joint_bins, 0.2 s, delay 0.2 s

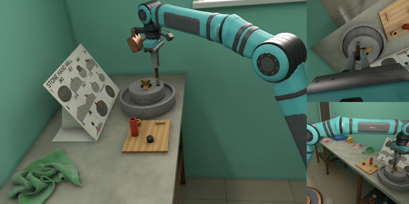R joints 25 24 64 0 92 -24, 813 -357 200, 0 0 -100, 3 100 0, 15. Camera 305 755 736, 38 -77 -51, -92 -38 -10

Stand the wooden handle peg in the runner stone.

128 128 134 128 123 128 0
